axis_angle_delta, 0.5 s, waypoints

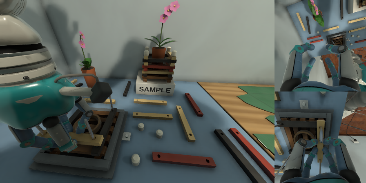R 308 39 75, 1 0 -100, -27 96 0, 19, tips 0 -16 122, 17 0 122, 0 17 123, -17 0 122. L 537 62 328, 0 0 -100, 0 -100 0, 43, tips 0 28 123, 28 0 123, 0 -28 123, -28 0 123. Base. Head -25 33. Camera 157 -38 246, 76 -35 -54, -42 -91 0

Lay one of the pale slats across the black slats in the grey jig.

right position: 0.1 0.0 -1.4; rotation: 0.26 -0.78 -0.57 0.1; gripper: 0.5; thumb: 0.0 0.7 -0.3; index: -0.9 0.0 -0.4; middle: -0.1 -1.1 -0.5; ring: 1.1 0.0 -0.5
left position: 0.1 0.0 0.0; rotation: 0.04 0.99 0.10 0.1; gripper: 4.4; thumb: 0.0 0.0 -0.1; index: 0.0 0.0 0.0; middle: 0.0 0.0 0.0; ring: 0.0 0.0 0.0
base: 0.0 0.0 0.0
head: 0.1 0.0
